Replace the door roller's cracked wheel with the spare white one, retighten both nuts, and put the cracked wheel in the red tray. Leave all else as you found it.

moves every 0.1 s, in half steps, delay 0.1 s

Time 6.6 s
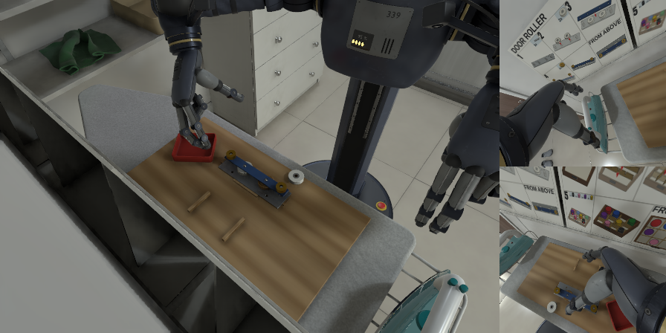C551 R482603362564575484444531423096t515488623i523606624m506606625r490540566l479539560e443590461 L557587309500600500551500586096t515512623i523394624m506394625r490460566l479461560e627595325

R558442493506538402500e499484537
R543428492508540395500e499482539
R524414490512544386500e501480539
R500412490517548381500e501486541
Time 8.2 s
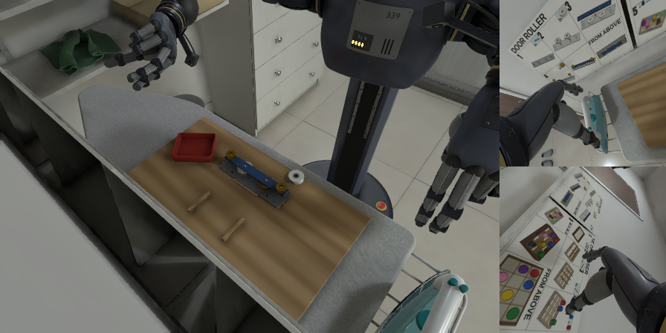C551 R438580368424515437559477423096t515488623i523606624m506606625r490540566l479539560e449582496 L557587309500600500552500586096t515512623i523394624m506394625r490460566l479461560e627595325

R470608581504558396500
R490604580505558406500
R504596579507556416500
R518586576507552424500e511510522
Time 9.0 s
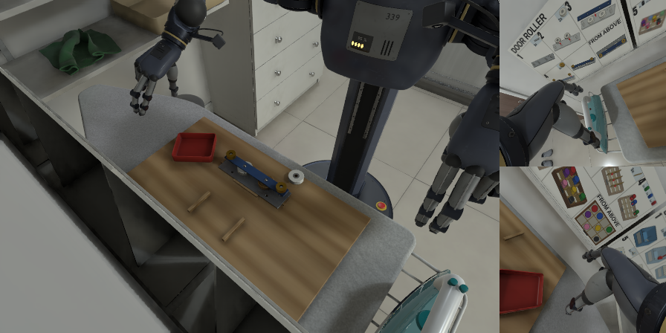C551 R437623403474596490446477419096t515488623i523606624m506606625r490540566l479539560e455586508 L557587309500600500552500586096t515512623i523394624m506394625r490460566l479461560e626595325

R528534539509526469500e508506506
R521524528507518478500e505506503
R514514517505512486500e502506501
R506508509504506493500e498500500
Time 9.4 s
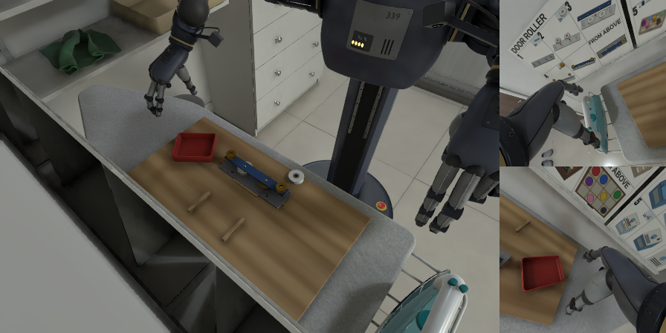C551 R444631412498600499427498432096t515488623i523606624m506606625r490540566l479539560e457589510 L557587309500600500551500586096t515512623i523394624m506394625r490460566l479461560e627595325

R502502501501502498500e500500498
R500500500
hold
hold
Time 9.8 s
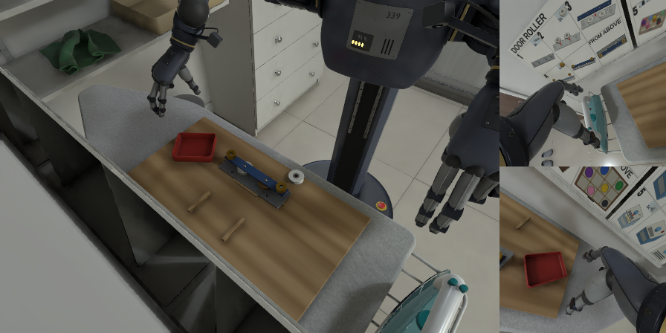C551 R445631413500600500426500433096t515488623i523606624m506606625r490540566l479539560e457589510 L557587309500600500551500586096t515512623i523394624m506394625r490460566l479461560e627595325

R503500497500504500500t500506501i500490501m500493500 L494508508500510500500t500494501i500510501m500507500e515496501
R508502492500508500500t500512501i500485501m500488500 L485518516500522500500t500488501i500515501m500512500e523492501
R517504486500516500500t500512501i501487500m500488500 L473532527500538500500t500487501i501513500m500512500e535492502
R526506478500522500500t500513500i501489500m500488500 L462544538500554500500t500487500i501511500m500512500e538494503
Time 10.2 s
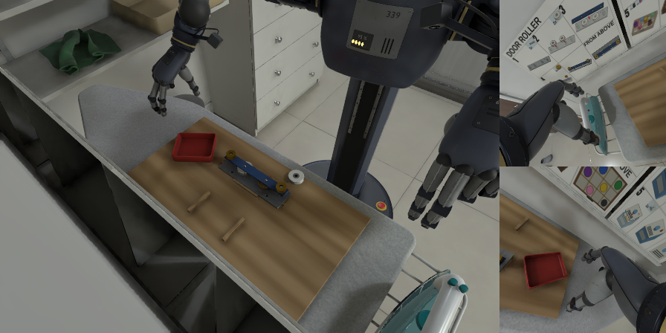C551 R445632412500600500424500435088t515494624i523595626m506599625r490540566l479539560e456588509 L555589311500600500558500582088t515506624i523405626m506401625r490460566l479461560e629594325

R534506469500530500500t500512500i500488500m500488500 L453552546500564500500t500488500i500512500m500512500e519508504
R539510466502538500500t500513500i500487500m500488500 L450556551500570502500t500487500i500512500m500512500
R542512461502542500500t500512500i500490500m500488500 L446558552502572501500t500488500i500510500m500512500
R544510459500544500500t500510500i500495500m500495500 L446558552502572501500t500491500i500505500m500505500
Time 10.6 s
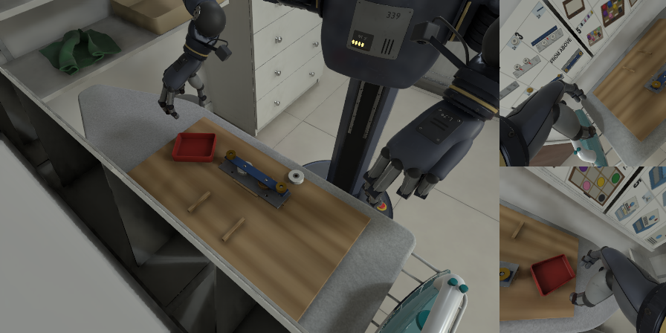C551 R453634406500600500410500457053t515512624i524578625m506582625r490540566l479539560e447578489 L545601322500600499590500543053t515488624i524422625m506418625r490460566l479461560e632598326

R546510458500544500500t500503500i500497500m500495500 L448560551500572502500t500497500i500503500m500505500
R546510460500544500500t500502500i500499500m500496500 L449558553500570502500t500498500m500504500
R546510460500544500500t501511498i499493499m500493498r500501499l500500499 L449558553500570500500t501489498i499507499m500507498r500500499l500500499
R546510460500544500500t500502500i499500500m500498500r500501500l501500500 L449556553500570500500t500498500i500501500m500502500r499500500l501500500
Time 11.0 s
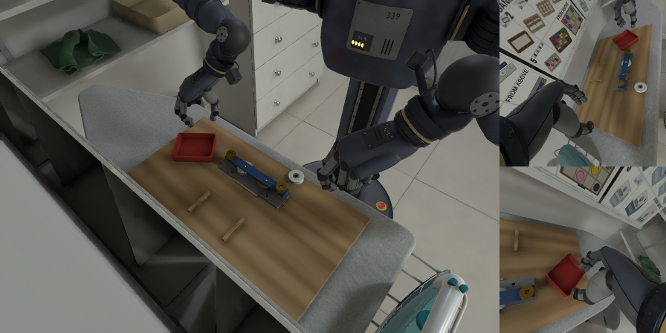C551 R462636398500600500401500484042t515518624i524574625m506576625r490540566l479539560e444572469 L535612331500600500600500498042t515482624i524426625m506424625r490460566l479461560e626605327

R546512458500544500500i500501500e514490384 L448558551500572502500i500499500
R544512461500542500500m500502501r500500501e524482392 L448558551500572502500m500498501
R541512464500540500500e531474404 L448558551500570500500
R536516469500536500500t500499500e532478418 L451556553500570500500t500501500r501500500
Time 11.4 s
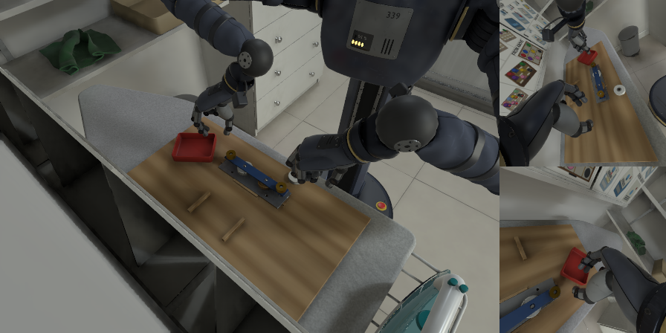C551 R473638389500600500402500519038t515520624i523573625m506574625r490540566l479539560e449567439 L522626344500600500582500443038t515480624i524426625m506426625r490460566l479461560e609612330

R529520475500528500500e527484438 L450556551500568500500
R521522483500520498500e520496456 L454556548500564500500
R512522489500512498500 L464556537500550500500
R505522497500506500500 L475552524500534502500
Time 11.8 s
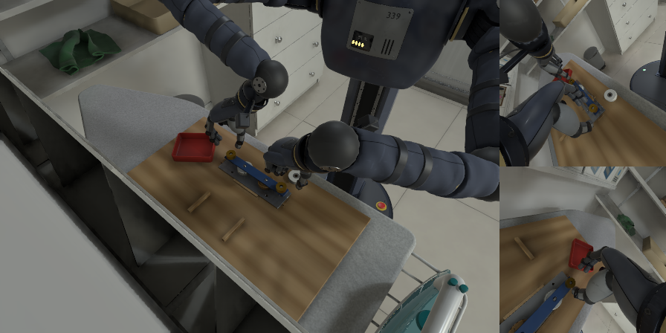C551 R478642384500600500407500537039t515520624i524574625m506574625r490540566l479539560e453566430 L513637353501600500550500414039t515480624i524426625m506426625r490459566l479461560e595614334

R502516500 L488540511499516502500
R502510500 L499526502498506500500
L502512500
hold
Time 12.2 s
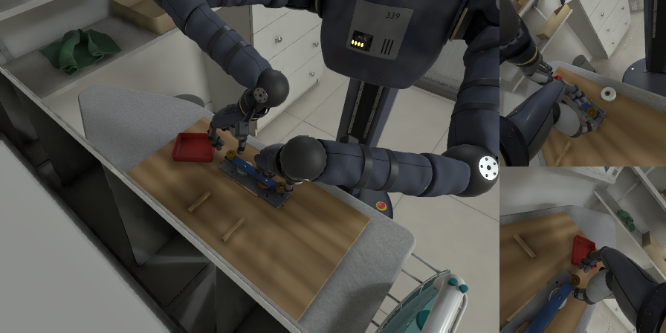C551 R479646383500600500408500539039t515520624i524574625m506574625r490540566l479539560e454568427 L510646356500600500535500406039t515480624i524426625m506426625r491459566l479461560e590617338

hold
R500506502t500501500 L500506502t500499500
R500514502t500509499i500496500m500496499r500500499l500500499 L501512504t500491499i500504500m500504499r500500499l500500499
R500520502t500502500i500498500m500498500r499500500l500499500 L501520504t500498500i500502500m500502500r499500500l499500500
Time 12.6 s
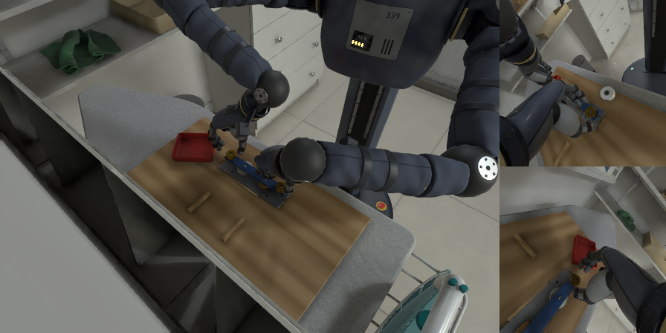C551 R479646383500600500408500539039t515520624i524574625m506574625r490540566l479539560e453568427 L510646356500600500535500407039t515480624i524426625m506426625r491459566l479461560e590617338

R500522500t501511498i500495499m500494499r500500499l500500499 L500522502t501488498i499506499m500506499r499500499l500500499
R500520500t500497500i500501500m500500501r500500501l500500501 L500520502t500503500i500499500m500500501r500500501l500500501
R500514500 L500514502
Lt499507501
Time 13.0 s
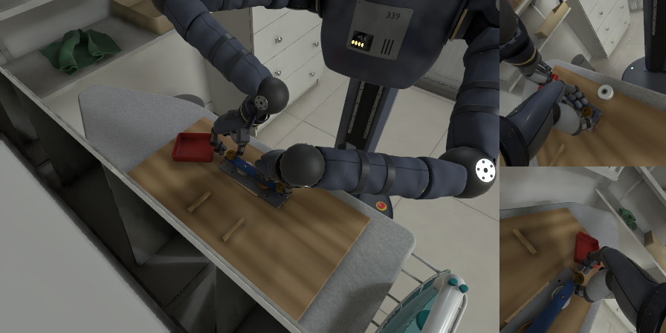C551 R479651383500600500408500539027t516528623i524570625m506569625r490540565l479539559e453571426 L510651357500600500536500407026t516472623i523431625m506431625r490460566l479461559e591619338

Rm500501500 L500502500m500499500
Lr500500499
Rl500500499
Rt500503500i500496500m500495499 Lt500495500i500503500m500505500
R500500500500498500500t500510500i500490500 L500498500500498500500t500489500i500510500
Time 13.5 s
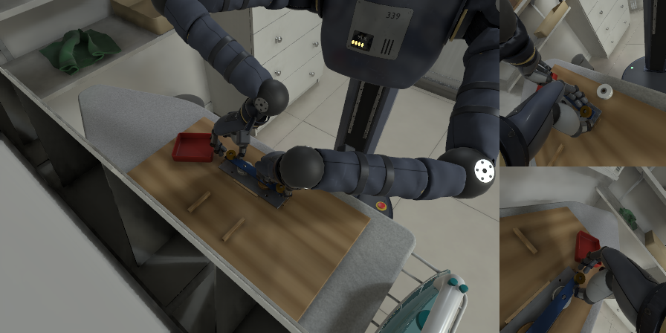C551 R479652384500600500408500539033t515523624i524571625m506571625r490540566l479539560e453571426 L510652357500600500536500407034t515478624i524429625m506429626r490460566l479461560e591620339

R500500502500496500500m500495500 L500498500500496500500t500495500i500510500m500506500
R500500502500496500500t500503500i500495500m500496500 L500500500500494500500t500496500i500505500m500506500
R500500500500496500500t500497500i500499500m500496500 L500500502500494500500t500497499i500500499m500502499
R500500500500494500500t500502499i500498499m500499499 L500500500500494500500t501491498i499502499m500502498r500500498l500500498
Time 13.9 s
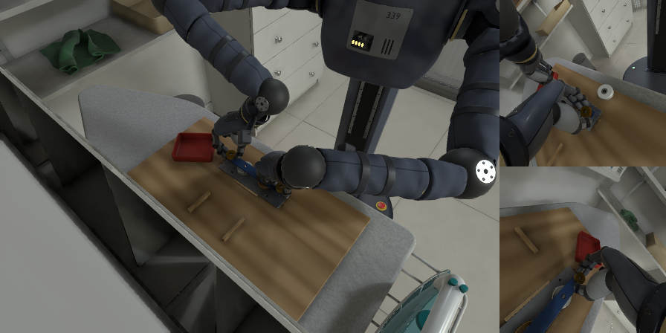C551 R479652384500600500407500537021t515528624i524564626m506565625r490540566l478539559e453571426 L510652357500600500538500408021t515472625i524436625m506436626r490460566l479461560e591620339

R500500500500484500500t501511497i499494498m500497498r500500498l500500499 L500500500500486502500t501489497i499503499m500503498r500500497l501500497
R500500500500448500500t501516496i499492498m500495498r500500497l501500497e489484525 L500500500500450500500t501489497i499504499
R500498502500412500500t501512498i499494499m500496499r500500497 L502500501500412500500t502488497i499506499m500504499r500500497l501499497
R500498502500394500500t501513497i499493498m500495499r500500497l501501497 L502500501500394500500t502487496i499507498m500505498r500500497
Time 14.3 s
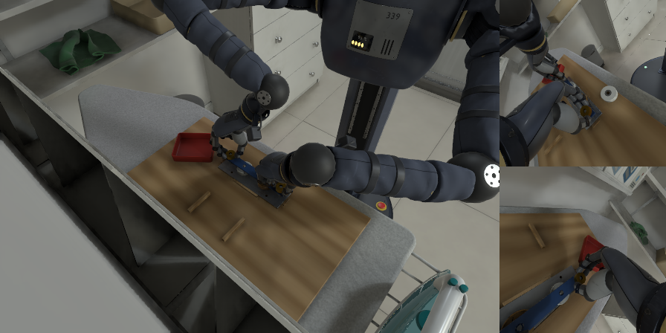C551 R479652383500600500401500511018t516530624i524562625m506564624r490540564l479539557e452570429 L510652357501600500561499421019t514469624i523436625m506436625r490460563l479461557e595622338

R500500502500392498500t501515496i498492498m500494498r500500497e461512604 L500500502500390500500t503487496m500506498l500500498
R500500502500390498500t500516495i498490497m500493497r500500497l500500498e462536626 L499500502500390500500t503485495i499509497m500507497r500500497l500500498
R500500502500390498500t501518493i498489496m500492496r500500497l500500498e469548641 L499500502500390500500t503483494i499510497m500508497l500500498
R499500502498392500500t501518494l500500498 L500500502500392500500t503482494r500499497l500499498
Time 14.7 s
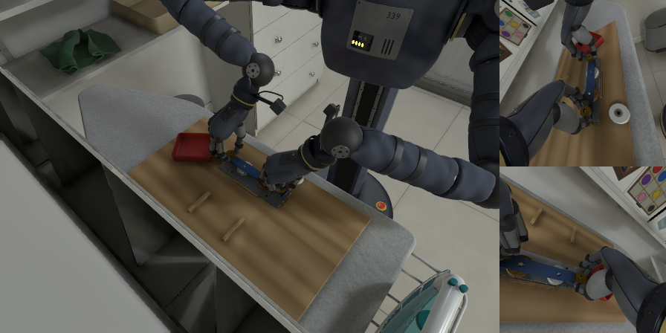C551 R479652384500600501430501429017t515531624i524563625m506564624r490540560l479540554e444574456 L510652357501600500600499498018t514469624i524437625m506436624r491460559l479460554e608629338

R499500502498396500500m500492497r500501497l500501498 L500500502498396500500t504481494i498510497m499508497l500499498
R499500502498406499500l500501498 L500500500498406500500l500499498
R499500502500418498500e507490554 L498500500500418500500r499499499
R500500500500426498500r500501499l500501499 L498500500500426498500e445498519
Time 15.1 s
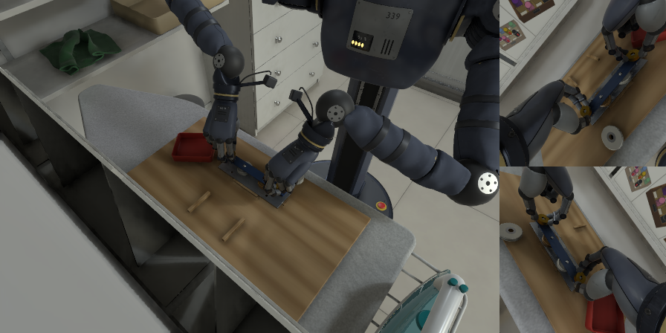C551 R479652384499600501492501400017t516531624i524563625m506564624r490541557l478541552e444575474 L510652357499600500578501562017t514469624i524437625m505437624r490459557l478459552e600634344

R500500500500434498500 L500500500500432498500e447474502
R498500500500442498500e500490502 L500500500500438498500r500499499e450462495
R498500499500444500500r499501499e498508499 L500500500500442498500e450462497
R498500499500444500500t501516495i499490497m500493497e495526497 L500500500499442496500e448454498
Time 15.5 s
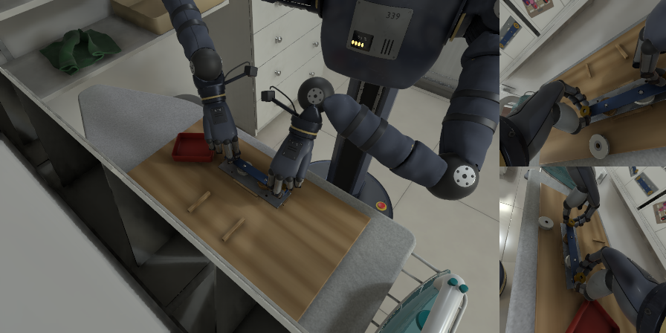C551 R479652384500600501536501407017t515531624i524562625m506564624r490542557l478542551e444573475 L510652357499600500542500591017t514469624i524437625m505437624r490458556l478459551e589628344

R498500499500438500500t500514496i499492498m500494498r500501499e494538493 L499500502501438498500e442410479
R498500500500432498500t500516495i498491497m500493498r500501499e494542483 L498500500501434498500e438372471
R500500500500426498500t501518494i498489496m500492497e495542470 L500500498501428498500e435366486
R500500498500414500500 L500500498501414498500e429380513
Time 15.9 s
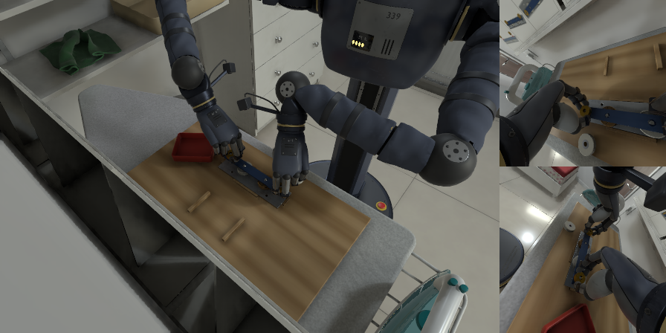C551 R478651384500600501575500434017t515531624i524562625m506564625r490543556l478542551e443581472 L510652357500600500495500600017t514468624i524437625m505437624r490458556l478459551e577606341

R500500498500400500500i498490497 L500500498500400500500e429398531
R500500498500390500500t501516495i498491497m500493497 L501500498500392500500e434422542
R500500498500394498500t501518494i498490497m499492497 L501498498502394500500t505481494i498511496m501507498e448452541
R500500498500430500500 L500498498502428500500e470476528
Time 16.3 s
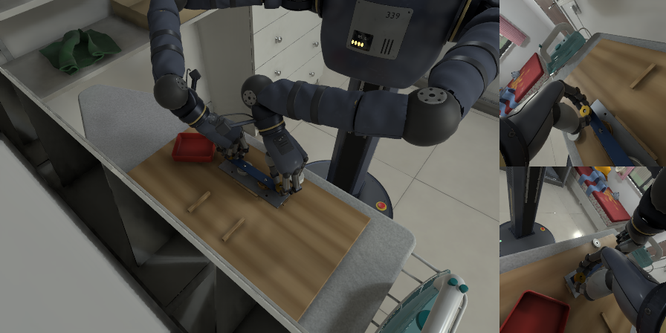C551 R478651384500600500600500494017t515531624i524562625m506564624r490543556l478542551e443583459 L509652357499600499435500576017t514469624i524437625m505437624r490458556l478459551e566591346

R502500500500472500500
L502500501502494500500
Rt501516495i498491497m501494498
R500500500t501512497i498493498m501496499 L500500500
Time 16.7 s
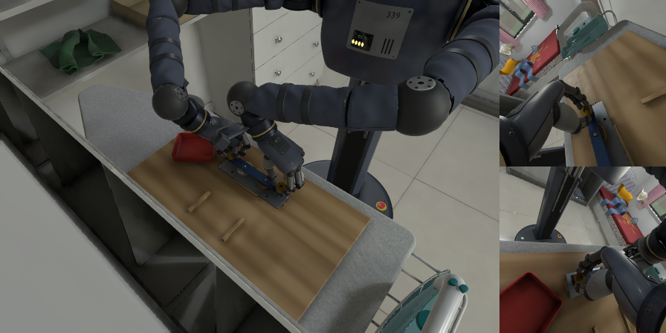C551 R478651384501600500599499516017t515531624i524562625m506563624r490543556l478542551e444584451 L509651357500600500420500560017t515469624i524437625m506437625r490458556l478459551e562588349

R500500500500502502500t500507498i499496499m500497499 L500500500500504500500t502489497i499506498m500504499
R500500500500508502500t500501500i500499500m499499500 L500500500500510500500t500499500i500501500m500501500
R500500500500530500500t500499500i500501500m499501500 L500500500500530500500t500501500i500499500m500499500
R500500500500570500500t500498500i500503500m500502500 L500502500500568500500t500502500i500498500m500497500e525506476
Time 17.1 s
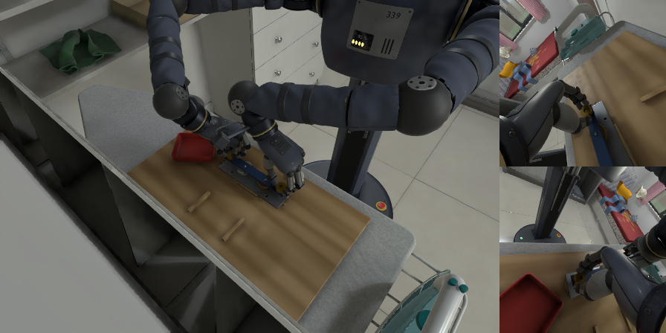C551 R478651384500600500600500506020t515529624i524563626m505564625r490543556l478542551e444583453 L510651357500600500426500568020t516471624i524435625m506436625r490458556l478459551e563587349

R500500500500598500500t500497500i500504500m500504500 L500502500500598500500t500503500i500496500m500496500e542516461
R500500500500608500500t501495500i500506500m500506500r500499502l500499501 L502500501500608500500t499506500i500494500m500495500r500501502l500501502e558516451
R500498500498604500500i500505500m500505500r500498504l501498503 L502498501500602500500m500495500r500501504e553486457
R502498501498588500500t500497500m501502500r500499503l501497504 L502500500500586500500i499498500m500497500l500502505
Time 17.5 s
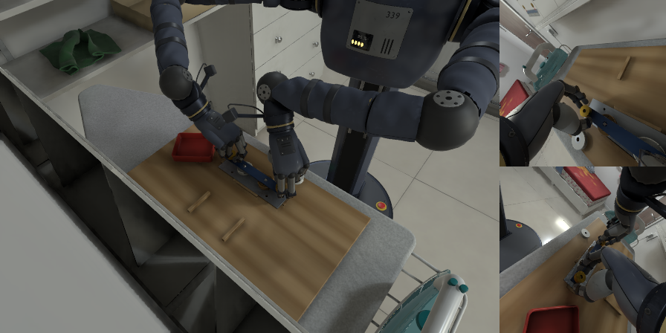C551 R478652384500600501578501437031t515524624i524570626m505570625r490542558l478541552e443582470 L510652357500600500491500600031t515476624i524430625m506430625r490459558l478459553e573588340

R502498501498574500500r500499506l501499505 L502500500500574500500r500501506l500501503
R500500500500568500500t500499500m501500500e504484528 L500500500502568500500
R502500500500566500500r500499504l500500503 L500500500500566500500r500501505l501500502
R504498499500564500500r500500502 L502500500500562502500r500500502
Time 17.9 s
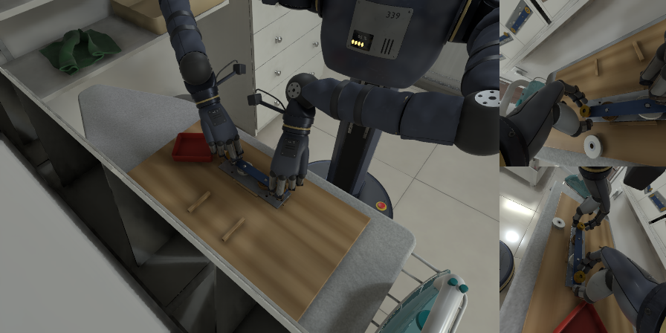C551 R478652384500600501537501407033t515523624i524571626m506571625r490540564l479539558e444579477 L509652357500600500542500591033t515477624i523430625m506429625r490460564l478461556e584584334

R502500500500564500500r500500502l500500502 L504500499500562502500r500500502
R500500500500568500500r500500502 L501498498500566500500l500500502
R500500500500574500500e498504474 L500500498502572500500
R500498498499578502500 L500500498502578500500
